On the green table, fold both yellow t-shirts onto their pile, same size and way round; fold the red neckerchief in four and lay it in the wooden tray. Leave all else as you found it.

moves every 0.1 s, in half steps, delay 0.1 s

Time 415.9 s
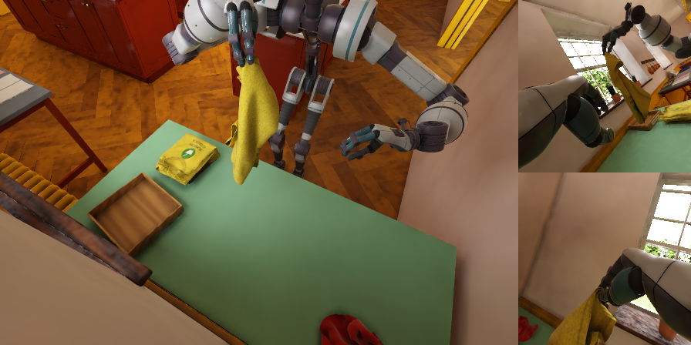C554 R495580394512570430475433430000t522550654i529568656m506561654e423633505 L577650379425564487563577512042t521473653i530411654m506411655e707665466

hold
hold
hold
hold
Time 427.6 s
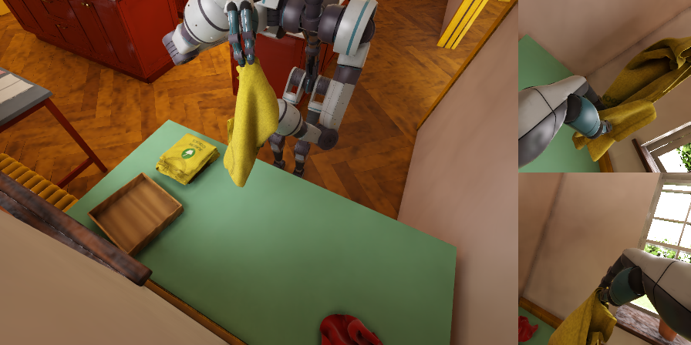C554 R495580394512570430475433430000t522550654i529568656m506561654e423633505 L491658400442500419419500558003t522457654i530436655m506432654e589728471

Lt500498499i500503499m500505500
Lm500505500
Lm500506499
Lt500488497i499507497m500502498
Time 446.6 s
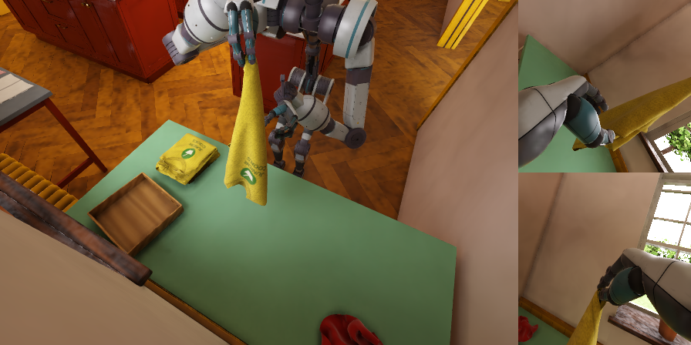C554 R495580394512570430475433430000t523551654i532568656m505560654e423633505 L516668425430500429429500570047t521476653i530409654m506408655e628732478

hold
hold
hold
hold
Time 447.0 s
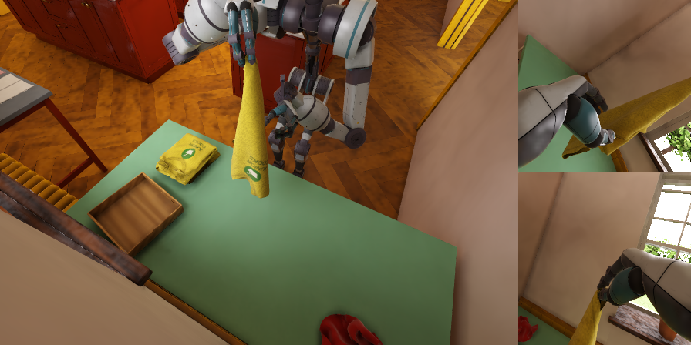C554 R495580394512570430475433430000t523551654i532568656m505560654e423633505 L516668425430500429429500570047t521476653i530409654m506408655e628732478

hold
hold
hold
hold
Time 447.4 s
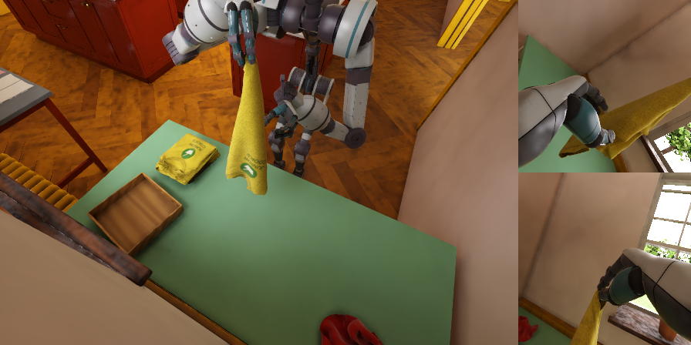C554 R495580394512570430475433430000t523551654i532568656m505560654e423633505 L516668425430500429429500570047t521476653i530409654m506408655e628732478

hold
hold
hold
hold
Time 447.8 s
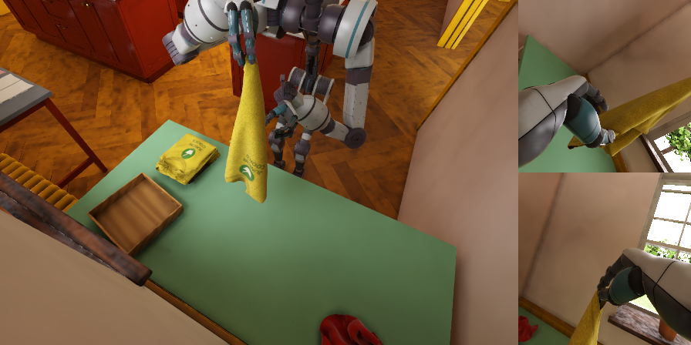C554 R495580394512570430475433430000t523551654i532568656m505560654e423633505 L516668425430500429429500570047t521476653i530409654m506408655e628732478

hold
hold
hold
hold
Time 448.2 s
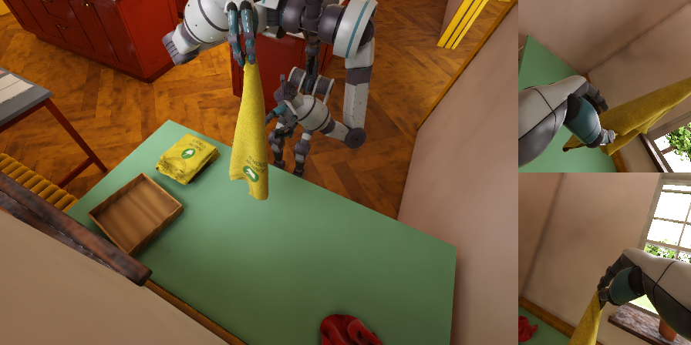C554 R495580394512570430475433430000t523551654i532568656m505560654e423633505 L516668425430500429429500570047t521476653i530409654m506408655e628732478

hold
hold
hold
hold
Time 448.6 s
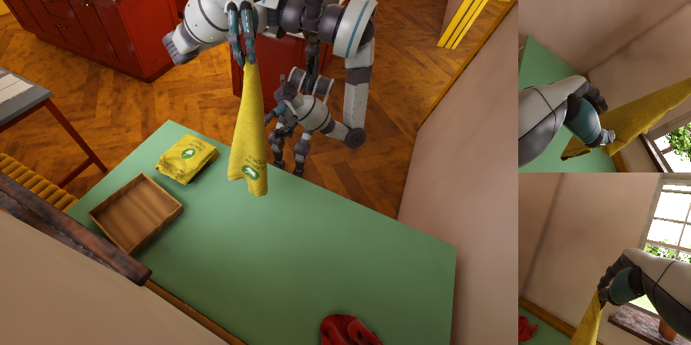C554 R495580394512570430475433430000t523551654i532568656m505560654e423633505 L516668425430500429429500570047t521476653i530409654m506408655e628732478

hold
hold
hold
hold
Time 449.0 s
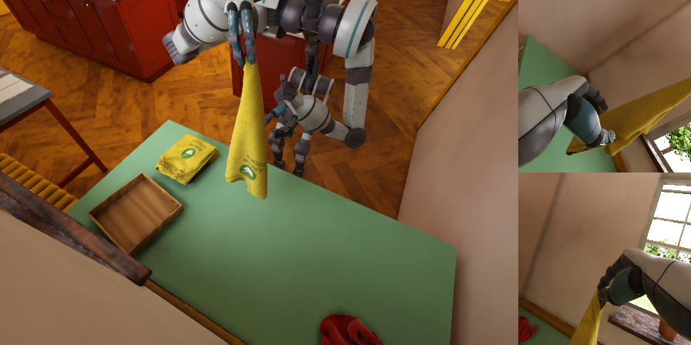C554 R495580394512570430475433430000t523551654i532568656m505560654e423633505 L516668425430500429429500570047t521476653i530409654m506408655e628732478

hold
hold
hold
hold
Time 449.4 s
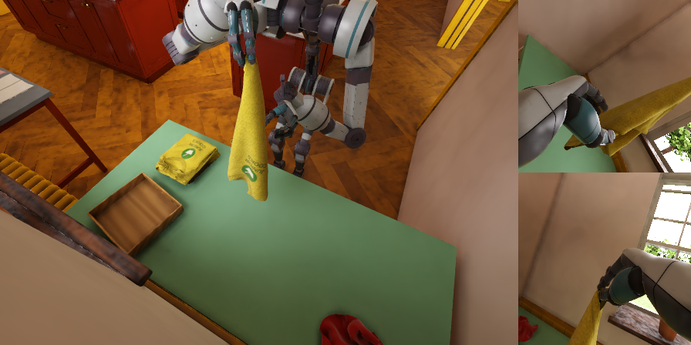C554 R495580394512570430475433430000t523551654i532568656m505560654e423633505 L516668425430500429429500570047t521476653i530409654m506408655e628732478

hold
hold
hold
hold
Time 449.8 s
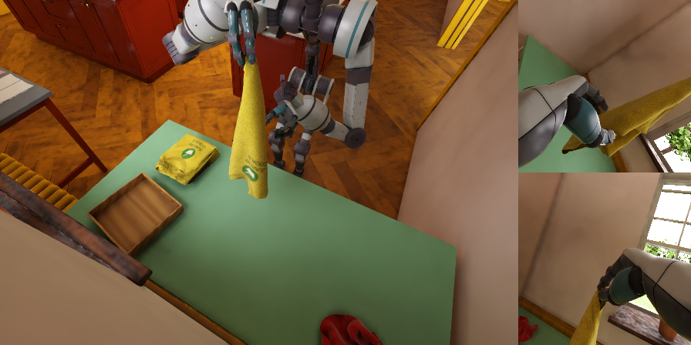C554 R495580394512570430475433430000t523551654i532568656m505560654e423633505 L516668425430500429429500570047t521476653i530409654m506408655e628732478

hold
hold
hold
hold
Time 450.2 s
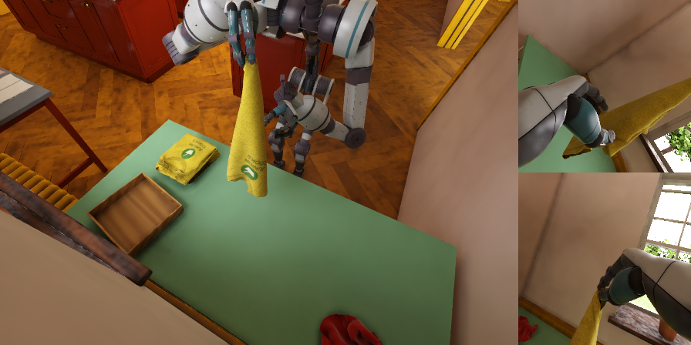C554 R495580394512570430475433430000t523551654i532568656m505560654e423633505 L516668425430500429429500570047t521476653i530409654m506408655e628732478

hold
hold
hold
hold
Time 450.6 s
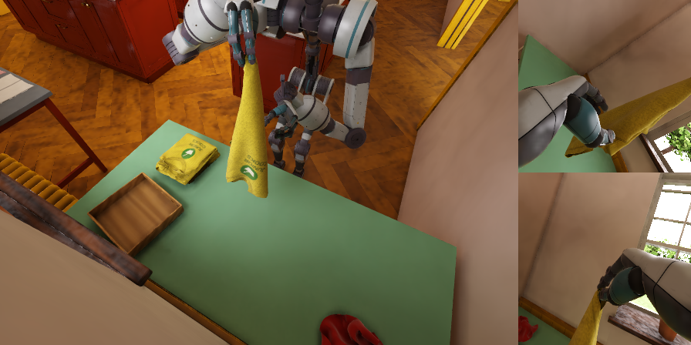C554 R495580394512570430475433430000t523551654i532568656m505560654e423633505 L516668425430500429429500570047t521476653i530409654m506408655e628732478

hold
hold
hold
hold
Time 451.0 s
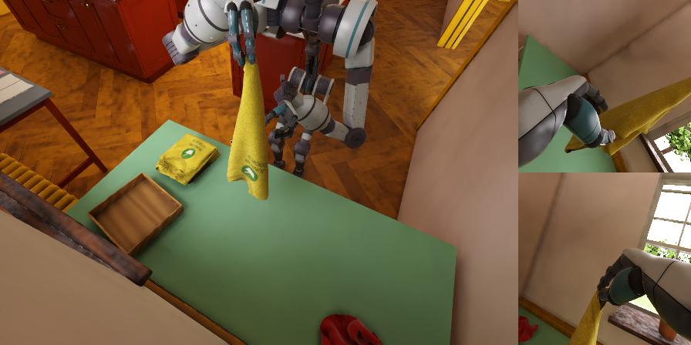C554 R495580394512570430475433430000t523551654i532568656m505560654e423633505 L516668425430500429429500570047t521476653i530409654m506408655e628732478

hold
hold
hold
hold
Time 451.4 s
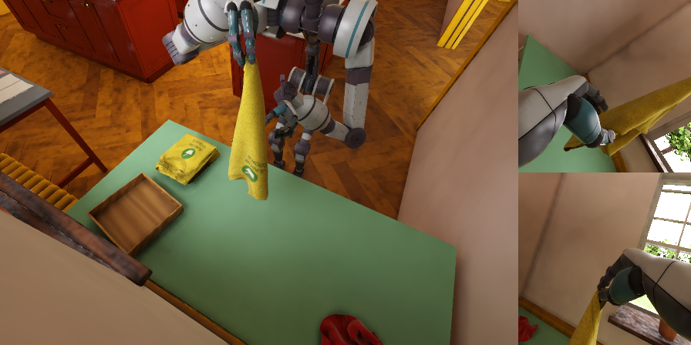C554 R495580394512570430475433430000t523551654i532568656m505560654e423633505 L516668425430500429429500570047t521476653i530409654m506408655e628732478

hold
hold
hold
hold
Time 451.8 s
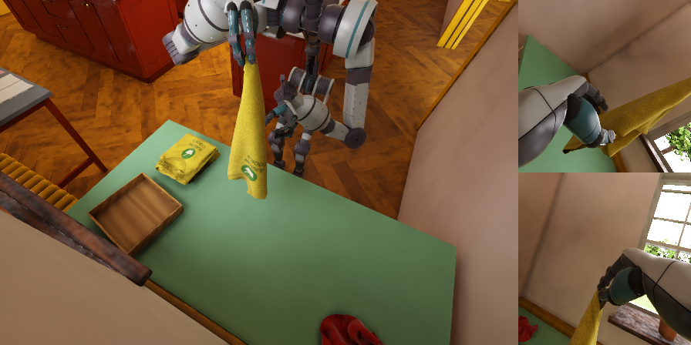C554 R495580394512570430475433430000t523551654i532568656m505560654e423633505 L516668425430500429429500570047t521476653i530409654m506408655e628732478

hold
hold
hold
hold
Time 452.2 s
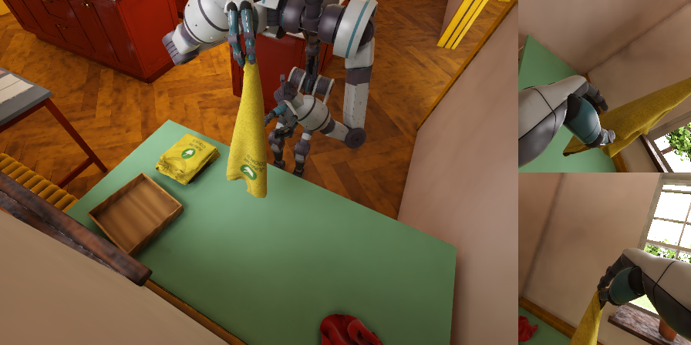C554 R495580394512570430475433430000t523551654i532568656m505560654e423633505 L516668425430500429429500570047t521476653i530409654m506408655e628732478

hold
hold
hold
hold
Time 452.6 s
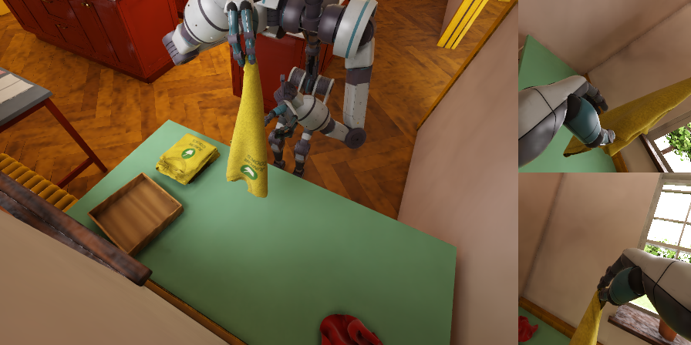C554 R495580394512570430475433430000t523551654i532568656m505560654e423633505 L516668425430500429429500570047t521476653i530409654m506408655e628732478

hold
hold
hold
hold
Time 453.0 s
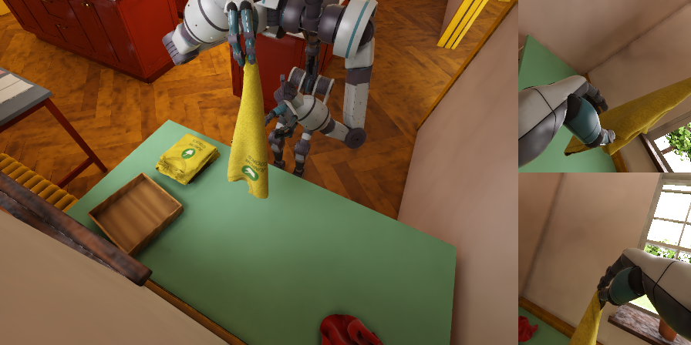C554 R495580394512570430475433430000t523551654i532568656m505560654e423633505 L516668425430500429429500570047t521476653i530409654m506408655e628732478

hold
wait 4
R500500500498498504500 L502500502t500497500i500502500m500503500
R500500500499496510500 L502500504500502500500t500495500i500504500m500505500
R502498502500492518500 L505500506500504500500i500504500
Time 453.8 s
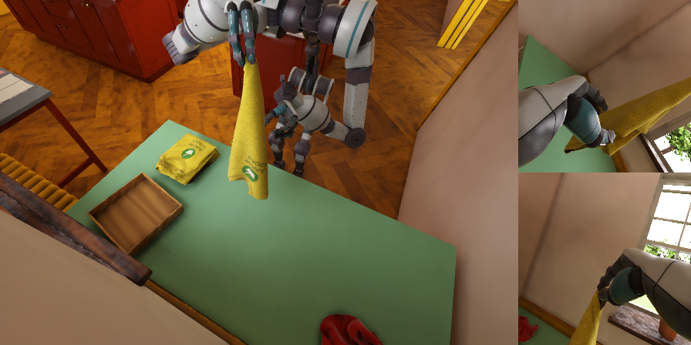C554 R495580394511570429477433430000t523551654i532568656m505560654e423633506 L516668425430500429429500570044t521474653i530410654m506410655e629732478

R502498502500488522500 L507500505500506500500t500497500i500501500m500501500
R502498502500486526500 L508500505500506500500t501490498i500506499m500503499
R502500500500486526500 L508498505500506500500t500499500i499500500m500501500
R502498500498486526500 L508498505500506500500t500495499i500504499m500503499
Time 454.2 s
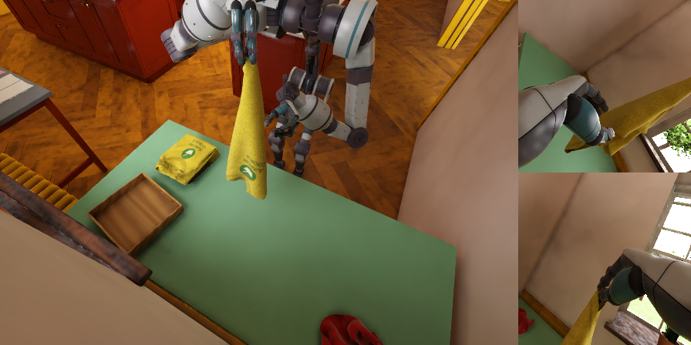C554 R495580394505571430494430429000t523551654i532568656m505560654e421629508 L518668427427500431431500573032t522467652i530415654m506414654e633731478

R502500500498486524500 L510500503500506500500t499505501i500498501m500499500
R502500502500486524500 L510500503500506500500
R502500502500488524500 L510498503500506500500
R504500502500488524500e489476515 L512498501500506500500
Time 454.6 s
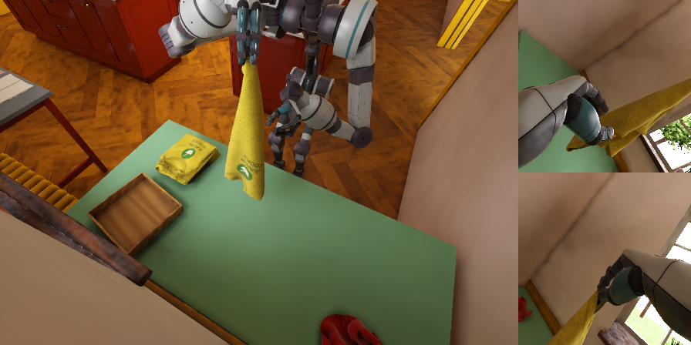C554 R495580394499571430513431429000t523551654i532568656m505560654e419626510 L519667427424500434434500576036t521470653i530413655m506414654e637730477

R504500502498486524500 L512500499500506500500
R504498502498486526500 L514498499500506500500
R502502502500486526500 L512498499500506500500
R502498502500486526500 L514496497500506500500
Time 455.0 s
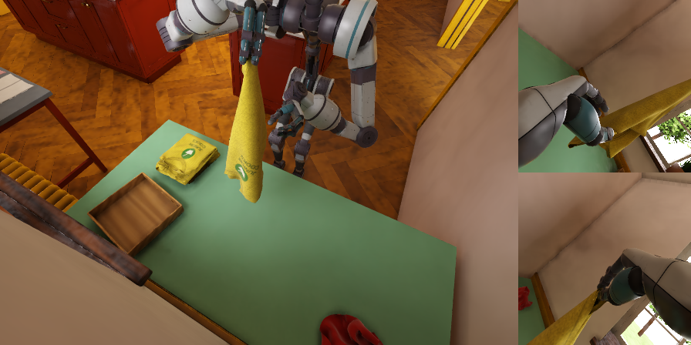C554 R495580394493570429531434432000t523551654i532568656m505560654e418622513 L522667428422500438438500578037t521471653i530413655m506413654e643728476

R504500502500486524500 L512498495500506500500
R504500502500486524500 L508500497
R504500502500488522500 L504502498500502500500
R502500502499492516500
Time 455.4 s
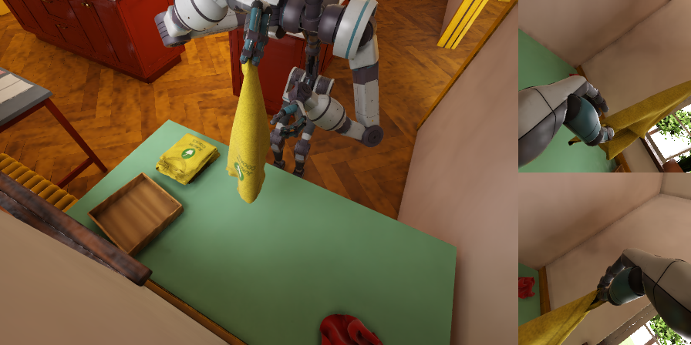C554 R496580394487568428549441436000t523551654i532568656m505560654e417618514 L524667427420500440440500580037t521471653i530413655m506413654e648726475

hold
hold
hold
hold
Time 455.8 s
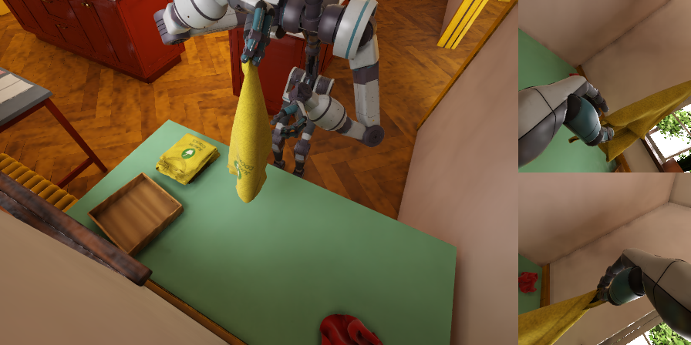C554 R496580395486567427553443437000t523551654i532568656m505560654e417617515 L524667427420500441441500580037t521471653i530413655m506413654e648726475

hold
hold
hold
hold
hold
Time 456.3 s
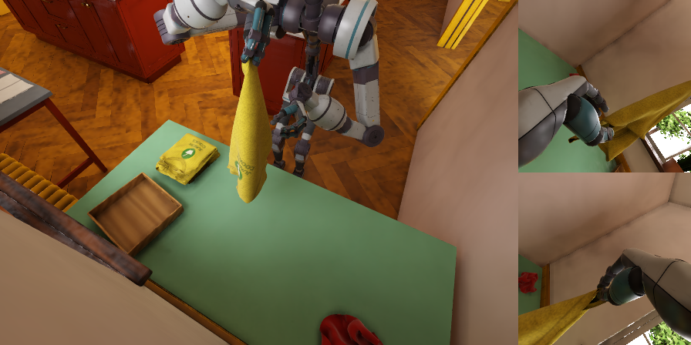C554 R496580395486567427553443437000t523551654i532568656m505560654e417617515 L524667427420500441441500580037t521471653i530413655m506413654e648726475

hold
hold
hold
hold
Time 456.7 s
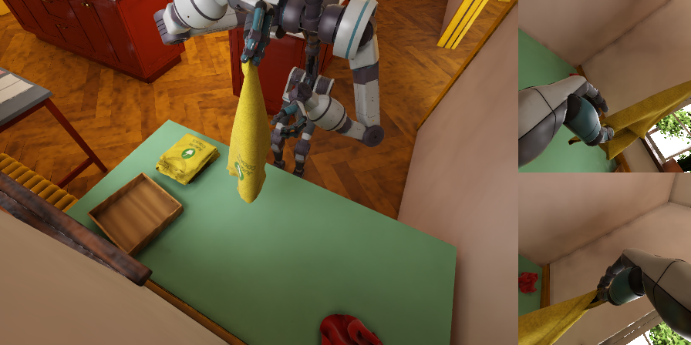C554 R496580395486567427553443437000t523551654i532568656m505560654e417617515 L524667427420500441441500580037t521471653i530413655m506413654e648726475

hold
hold
R500500496500504500500 L496500500500498500500
R497500494500510500500 L494498501500494500500
R497502490500516500500 L488498501500492500500
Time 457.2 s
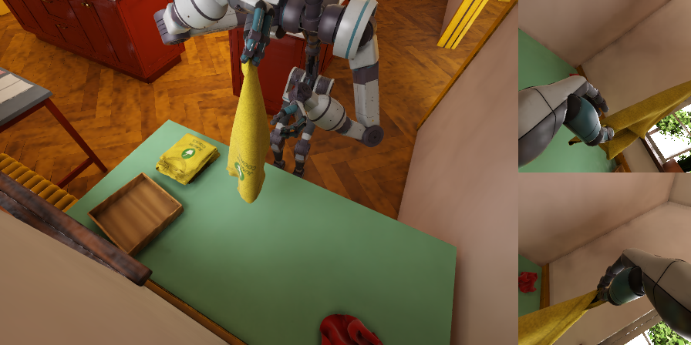C554 R496580394484567428551443435000t523551654i532568656m505560654e417617514 L523667427421500439439500579037t521471653i530413655m506413654e646727475

R499502490500520500500 L484498501500490500500
R499504488500522500500 L482498502500488500500
R499502488500522500500 L482498502500486500500
R497504486500522500500 L482498502500488500500e448514505
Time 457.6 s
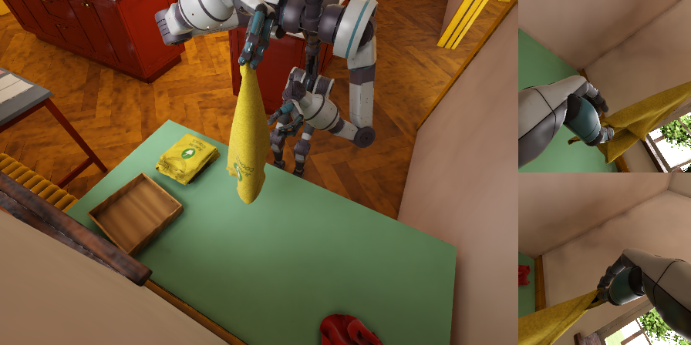C554 R495581392474568431541443429000t523551654i532568656m505560654e420615510 L520667427426500433433500574037t521471653i530413655m506413654e636730477

R499504488500522500500 L480498500500488500500e450512502
R497504486500522500500 L482496498500488500500
R499502486500522502500 L482498498500488500500
R497504486500524502500e520478476 L484498499500488500500
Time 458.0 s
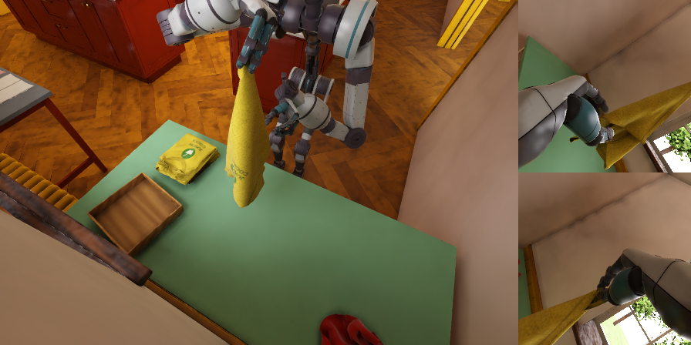C554 R494581389464568436530443423000t523551654i532568656m505560654e424613505 L517666426431500427427500569037t521471653i530413655m506413654e626732478

R499502488500524502500 L482498498500488500500
R499502488500522500500 L482496498500488502500
R499502486498522500500 L482496496500488502500
R497504486500522500500 L484498495500486500500
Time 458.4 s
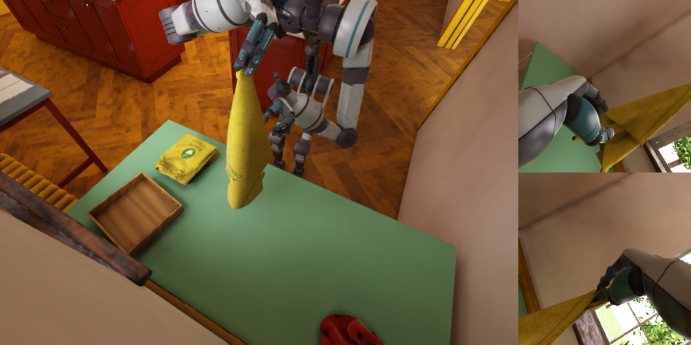C554 R493582387455568442518443420000t523551654i532568656m505560654e428610500 L513665426438500422422500562037t521471653i530413655m506413654e616734480

R499504486500522502500 L482498496500488500500
R499504486500522502500 L482498496500488500500
R499504486500524500500 L484498495500488500500
R497504486500524500500 L483496493500488500500
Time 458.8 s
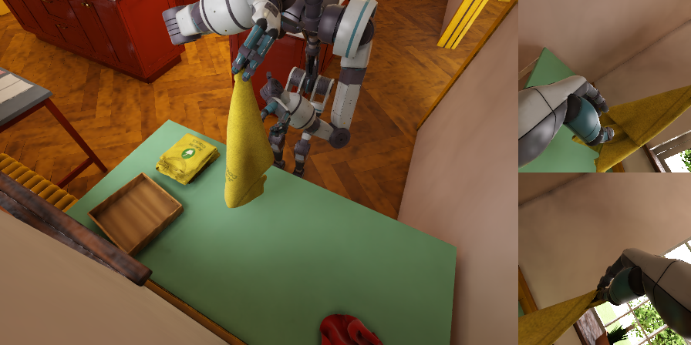C554 R492583384446568450505443418000t523551654i532568656m505560654e434607494 L510665425445500417417500555037t521471653i530413655m506413654e607734481

R497502486500522500500 L483496493500488500500
R497504484500522502500 L481496494500488500500
R497504486500522502500e530480477 L483498493500488500500e459494496
R497502486500522500500e530478477 L483496491500488500500
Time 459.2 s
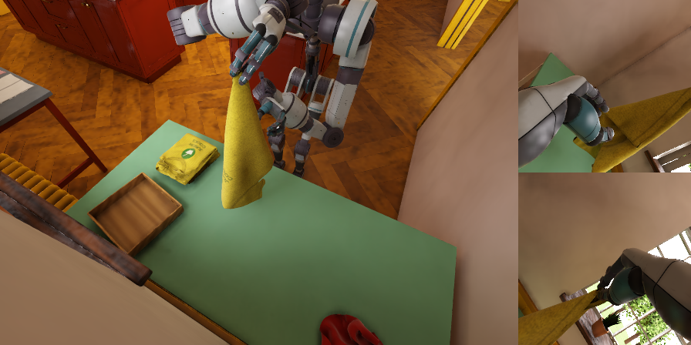C554 R491584382439568459493444418000t523551654i532568656m505560654e439604489 L507664423452500412412500548037t521471653i530413655m506413654e599734481

R497502486500522500500 L483496491500488500500
R499502484500522500500 L481498492500488500500
R497504484500522502500 L483496489500488500500
R497504484500522502500 L483496487500488500500
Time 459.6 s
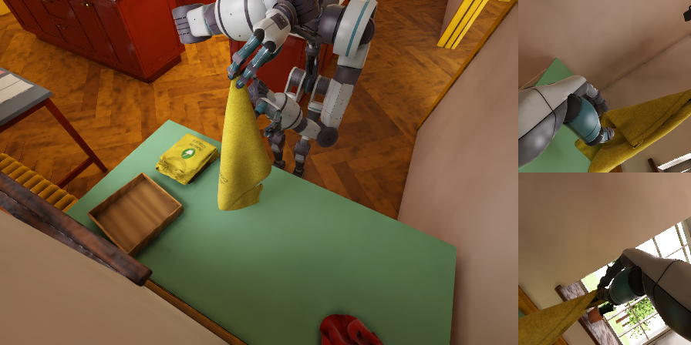C554 R490584379434568469480444420000t523551654i533568656m505560654e446601484 L504663421460499408408500540037t521471653i530413655m506413654e591733481

R497504486500522500500 L483496487500488500500
R497504486498522500500 L481496488500488500500
R495502486500522500500 L483494487500488500500
R495504484500522502500 L483496487500488500500
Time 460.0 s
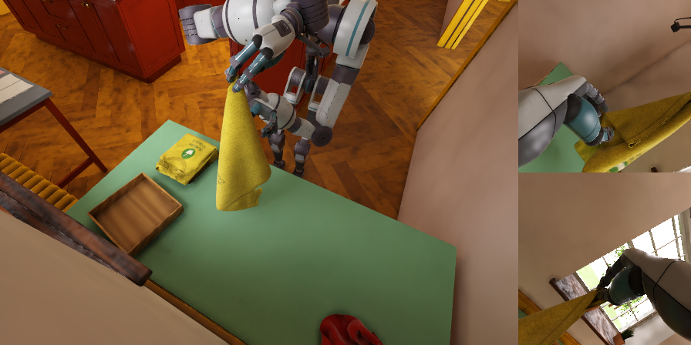C554 R489585377430568479468443424000t523551654i533568656m505560654e453599480 L501663418468499405405500532037t521471653i530413655m506413654e583731481

R497502484500522502500 L483496485500488500500
R497504484500522502500 L480496484500488500500e463484491
R497502484500522500500e538484481 L480496484502488500500e463482489
R495504484500522500500e539472485 L480496484502488500500e466480481
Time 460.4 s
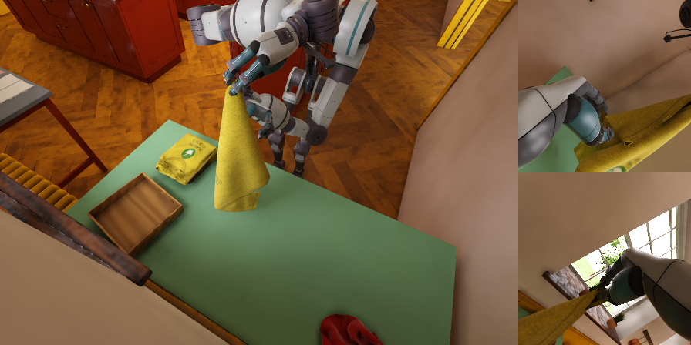C554 R487586374427568490457444430000t523551654i533568656m505560654e460597475 L497662415476499403403500524037t521471653i530413655m506413654e576728479

R497504484500522500500e538438497 L482496483500488500500e470476475
R497504486500522500500e541416504 L482494483500488500500e471474468
R497500486500522500500e547414506 L482494483500488500500e471472468
R497504486500522500500e552432501 L482496481502488500500e470474475
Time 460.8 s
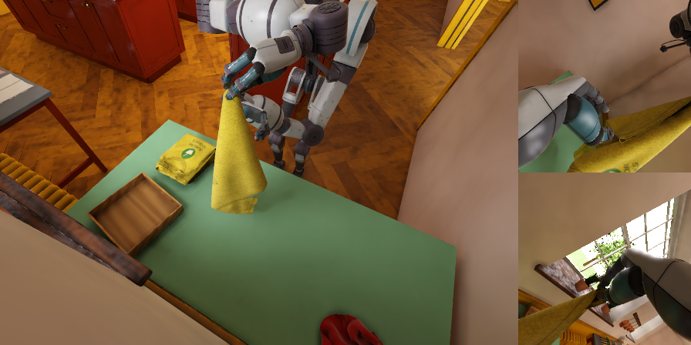C554 R486587372426567502447444437000t523551654i533568656m505560654e469583475 L494661412485499401401500515037t521471653i530413655m506413654e570723474

R495502484498520500500e554446497 L482496479500488500500e470478483
R495502486498516498500e544464496 L484496483502490500500
R497502490500512498500e534478497 L489498489502494500500
Re520486498 L493498495
